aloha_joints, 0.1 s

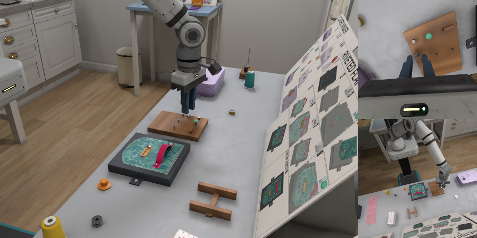R joints -27 57 79 1 43 -135, 630 299 47, 1 2 -100, -31 -95 -2, 21. Torso joints 612. Camera 845 -495 472, -25 83 -49, 95 30 2
[-0.479, 0.993, 1.377, 0.016, 0.758, -2.355, 0.19, 0.612]

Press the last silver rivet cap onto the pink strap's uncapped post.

[-0.475, 1.014, 1.356, 0.016, 0.757, -2.359, 0.19, 0.612]
